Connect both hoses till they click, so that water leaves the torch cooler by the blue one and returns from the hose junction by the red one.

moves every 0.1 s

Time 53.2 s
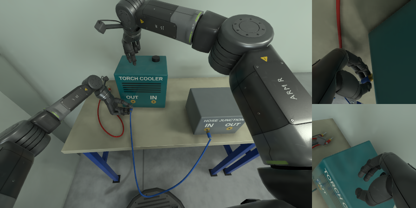C547 R471566381512599498457507590022t515528624i524565626m506565625r490541566l479540559e542525318 L462625359595531492531406510009t514467624i523443624m507441625r490457556l478459551e401580289 E491546

L502499505501502500500
L502499504
L501499502
L501498502
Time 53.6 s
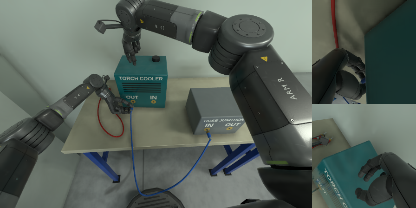C547 R471566381512599498457507590022t515528624i524565626m506565625r490541566l479540559e542525318 L463625360595531490531406509009t514467624i523442625m506442625r490457556l478459551e404580291 E491546

L501498502
L501499502
L500499503
L500498504501498500500
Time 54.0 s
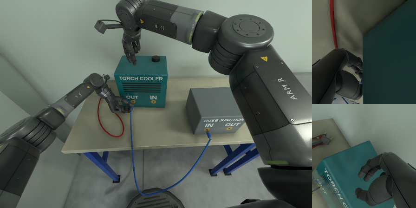C547 R471566381512599498457507590022t515528624i524565626m506565625r490541566l479540559e542525318 L462625362595531490531406509009t514467624i523443625m506441625r490457556l478459551e405579292 E491546

L501498504501497500500
L501499503501497500500
R501499499 L501499503501497500500
L500499503501497500500
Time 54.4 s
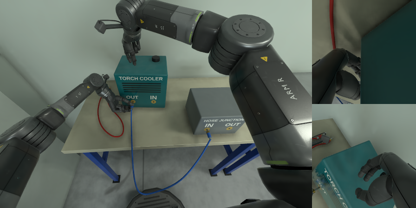C547 R471566381512599498457507590022t515528624i524565626m506565625r490541566l479540559e542525318 L463625364595531495531405509009t513467624i523443625m506441625r490457556l478459551e405579292 E491546

L500499504
L500499505500498500500t504480494m499510495
L501498506
L501498506501499500500
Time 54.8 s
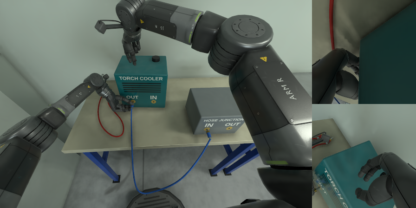C546 R471566382512599498457507590022t515528624i524565626m506565625r490541566l479540559e542526318 L462625366595530497531405510009t512467624i523443625m505441625r490457556l478459551e406579293 E491546

L501498503
hold
hold
R501499507500502503500 L500498500t504483494i500507497m500508496
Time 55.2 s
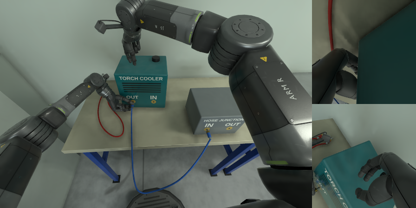C547 R471566382512599498457507590022t515528624i524565626m506565625r490541566l479540559e542525318 L463625366595531497531405509009t513467625i523443625m505442625r490457556l478459551e406579293 E491546

R499500515500504505500 L501499499500500500500t501494498i500503499m500503498
R498508518500505507500 Lt499500500i499500500m500499500
R496516515500505508500 Lt500501500i499499500m500499500
R498520508 L501498496502499500500t500501500i500498500m500498500
